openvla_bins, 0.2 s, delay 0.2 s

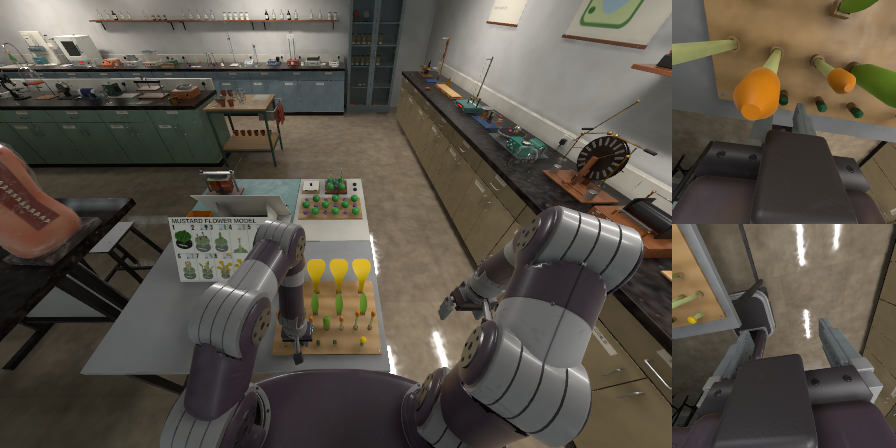R 374 272 678, 0 71 70, 100 0 0, 94. L -123 414 788, 0 71 71, 100 -1 1, 30. Base. Camera 898, 0 -71 -70

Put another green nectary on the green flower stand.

128 128 128 128 128 128 255 128 131 132 127 129 130 82 128 128 128
